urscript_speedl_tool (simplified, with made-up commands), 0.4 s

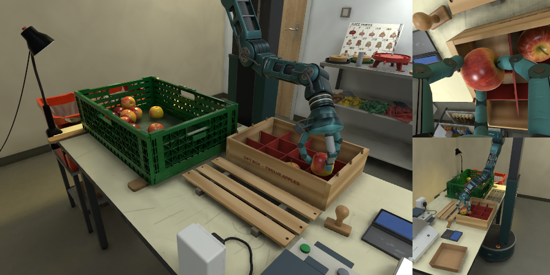R 336 407 648, 14 98 -15, 5 14 99, 56, tips 0 -37 152, 31 18 152, -31 18 152. Base. Camera 532, 0 45 89, 100 0 0

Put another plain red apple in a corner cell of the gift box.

speedl(in_tool([0.014, 0.014, 0.098, 0.00, 0.00, 0.00]), a=5)
rq_move(184)
set_thumb([0.000, -0.010, 0.002])
set_index([0.013, 0.004, 0.004])
set_middle([-0.010, 0.007, 0.007])
set_base([0.000, 0.000, 0.000])
